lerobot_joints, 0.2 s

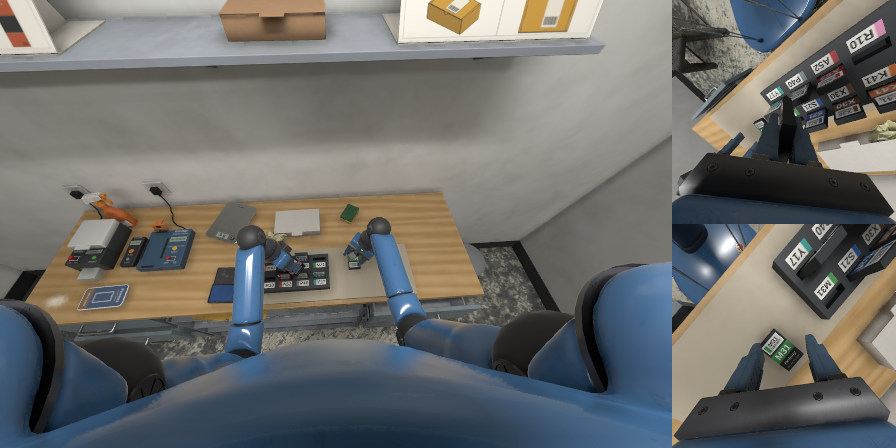R joints -8 6 88 18 -92 44, 468 -94 117, -1 31 -95, 59 77 25, 59. L joints 0 -3 112 23 -108 -38, 411 130 196, 0 -37 -93, 72 64 -26, 18. Torso joints 835. Base. Camera 99 -4 947, 54 -3 -84, -6 -100 0
{"right_j1.pos": -7.6, "right_j2.pos": 5.8, "right_j3.pos": 88.5, "right_j4.pos": 18.1, "right_j5.pos": -92.1, "right_j6.pos": 44.4, "right_grip.pos": 62, "left_j1.pos": -0.5, "left_j2.pos": -2.7, "left_j3.pos": 111.7, "left_j4.pos": 22.9, "left_j5.pos": -107.7, "left_j6.pos": -38.4, "left_grip.pos": 19, "t1.pos": 835.0, "forward.pos": 0.0, "left.pos": 0.0, "turn_left.pos": 0.0}

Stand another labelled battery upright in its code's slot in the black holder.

{"right_j1.pos": -10.7, "right_j2.pos": 9.7, "right_j3.pos": 80.8, "right_j4.pos": 10.2, "right_j5.pos": -88.7, "right_j6.pos": 30.9, "right_grip.pos": 62, "left_j1.pos": 2.0, "left_j2.pos": -2.0, "left_j3.pos": 112.4, "left_j4.pos": 14.9, "left_j5.pos": -110.2, "left_j6.pos": -58.2, "left_grip.pos": 15, "t1.pos": 835.0, "forward.pos": 0.1, "left.pos": -0.1, "turn_left.pos": 0.0}
